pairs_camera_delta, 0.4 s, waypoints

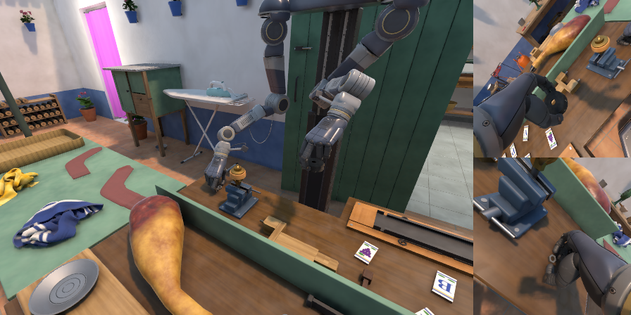R -74 136 947, 4 89 46, -43 43 -79, 16, tips 17 25 106, 17 68 108, 6 44 74, -10 40 66, -22 39 60. L 228 14 645, 4 89 46, 84 -28 47, 52, tips 15 -13 124, 24 -79 126, 7 -80 125, -10 -43 56, -22 -42 51. Base. Camera 555, -4 -88 -46

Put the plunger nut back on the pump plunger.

R: position x=+0 y=+2 z=+1 rotation rx=+0.0 ry=-0.1 rz=+0.1 grip=-9 thumb thumb_x=+0 thumb_y=+5 thumb_z=+0 index index_x=+0 index_y=-8 index_z=+0 middle middle_x=+0 middle_y=+0 middle_z=+0 little little_x=+0 little_y=+0 little_z=+0 | L: position x=+0 y=+0 z=+0 grip=-15 thumb thumb_x=+1 thumb_y=-13 thumb_z=-1 index index_x=+0 index_y=+5 index_z=-1 middle middle_x=+0 middle_y=+6 middle_z=-1 ring ring_x=+0 ring_y=+0 ring_z=+0 little little_x=+0 little_y=+0 little_z=+0 | base forward=+0 left=+0 turn_left=+0.0
